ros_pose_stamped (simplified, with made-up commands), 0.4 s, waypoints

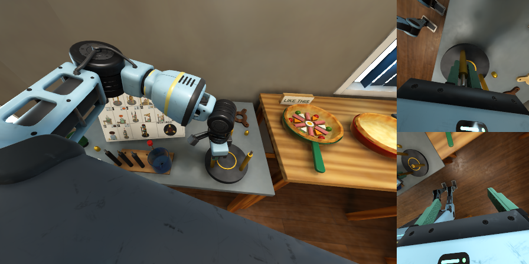R 335 -369 1268, 0 0 -100, 0 -100 0, 110. L 419 54 895, 0 0 -100, 91 40 0, 18. Base. Head 20 52. Camera 160 26 1355, 58 21 -78, 34 -94 0
right_pose: {position: {x: 0.3352, y: -0.3691, z: 1.2678}, orientation: {x: 1.000, y: 0.000, z: 0.000, w: 0.000}}
right_gripper: {position: 0.1100}
left_pose: {position: {x: 0.4185, y: 0.0541, z: 0.8953}, orientation: {x: -0.546, y: -0.838, z: -0.001, w: 0.001}}
left_gripper: {position: 0.0175}
base: {forward: 0.0000, left: 0.0000, turn_left: 0.000}
head: {pan: 0.352, tilt: 0.901}

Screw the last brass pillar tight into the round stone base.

right_pose: {position: {x: 0.3353, y: -0.3691, z: 1.2678}, orientation: {x: 1.000, y: 0.000, z: 0.000, w: 0.000}}
left_pose: {position: {x: 0.4185, y: 0.0542, z: 0.8953}, orientation: {x: -0.570, y: -0.822, z: -0.001, w: 0.001}}
left_gripper: {position: 0.0285}
base: {forward: 0.0000, left: 0.0001, turn_left: 0.000}
